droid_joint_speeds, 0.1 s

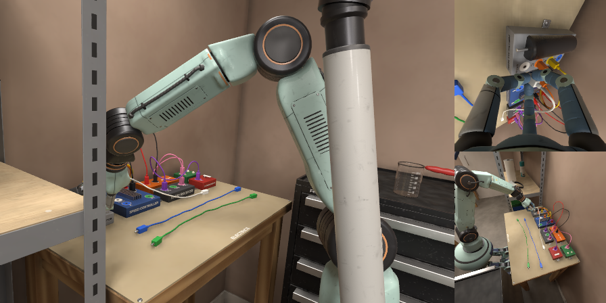R joints -27 11 106 -58 39 89, 538 142 68, 58 -23 -78, 73 -28 62, 7, tips 0 -8 143, 12 5 145, -13 4 145. Torso joints 127. Base. Camera -112 595 356, 53 -83 -19, -83 -55 8

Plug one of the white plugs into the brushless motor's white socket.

[0.01, 0.02, 0.00, -0.08, -0.03, 0.05, 1.00, 0.000, 0.000, 0.000, 0.000, 0.000, 0.000, 0.010, 0.000, 0.000, 0.000, 0.000, 0.000, 0.00]
